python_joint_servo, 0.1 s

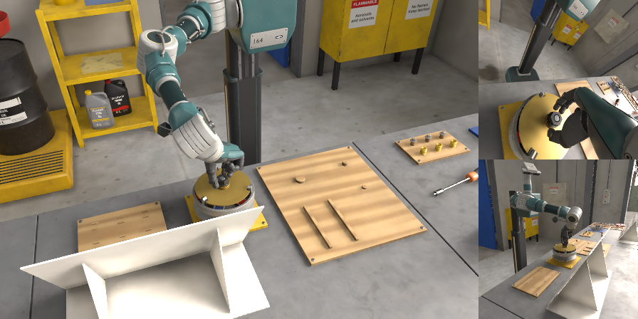R joints 94 44 -109 50 -47 101 56, 562 -316 986, 0 0 -100, -62 78 0, 37, tips 15 21 125, 24 73 126, 7 73 125, -10 40 66, -21 39 59. Torso joints 722. Base. Camera 1333 -544 1670, -74 27 -62, 36 93 -3
arm.servo_j([1.647, 0.764, -1.903, 0.864, -0.820, 1.765, 0.979])
arm.gripper.move(0.037)
arm.move_thumb(0.015, 0.021, 0.125)
arm.move_index(0.024, 0.073, 0.126)
arm.move_middle(0.007, 0.073, 0.125)
arm.move_ring(-0.010, 0.040, 0.066)
arm.move_little(-0.021, 0.039, 0.059)
torso.move(0.722)
base.move(0.000, 0.000, 0.000)

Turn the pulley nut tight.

arm.servo_j([1.646, 0.637, -1.935, 0.789, -0.991, 1.956, 0.537])
arm.move_little(-0.021, 0.039, 0.060)
